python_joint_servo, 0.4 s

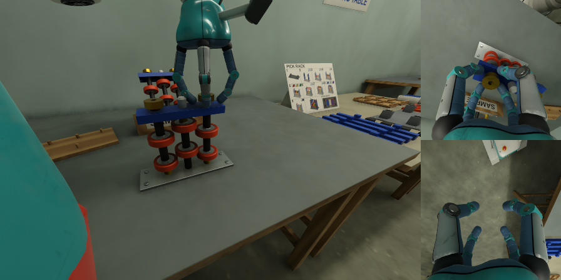R joints 130 81 -119 126 117 -71 37, 355 -286 218, 0 0 -100, 94 33 0, 57, tips 0 -35 123, 35 0 123, 0 35 123, -35 0 123. L joints 74 75 -60 136 -81 88 -58, 324 248 157, 1 -4 -100, -71 -70 2, 35, tips 0 24 123, 25 0 123, 0 -24 123, -24 0 123. Torso joints 448. Base. Head 44 30. Camera 142 63 216, 62 60 -50, 69 -72 0
right.servo_j([2.269, 1.406, -2.078, 2.198, 2.034, -1.246, 0.642])
right.gripper.move(0.057)
right.move_thumb(0.000, -0.035, 0.123)
right.move_index(0.035, 0.000, 0.123)
right.move_middle(0.000, 0.035, 0.123)
right.move_ring(-0.035, 0.000, 0.123)
left.servo_j([1.289, 1.315, -1.040, 2.369, -1.418, 1.543, -1.019])
left.gripper.move(0.035)
left.move_thumb(0.000, 0.024, 0.123)
left.move_index(0.025, 0.000, 0.123)
left.move_middle(0.000, -0.024, 0.123)
left.move_ring(-0.024, 0.000, 0.123)
torso.move(0.448)
base.move(0.000, 0.000, 0.000)
head.move(0.767, 0.521)

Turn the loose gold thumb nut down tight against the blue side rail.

left.servo_j([1.323, 1.330, -1.083, 2.368, -1.409, 1.515, -0.128])
left.gripper.move(0.036)
left.move_thumb(0.000, 0.025, 0.123)
left.move_middle(0.000, -0.025, 0.123)
